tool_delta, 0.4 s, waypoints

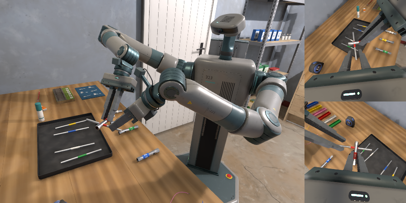R -152 360 597, -24 79 -57, -92 0 39, 14. L -109 351 540, -66 70 28, 39 0 92, 28. Camera 509, 2 43 90, 100 -4 0

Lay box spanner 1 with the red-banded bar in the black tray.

R500500500500500500486 L495500471500500500500
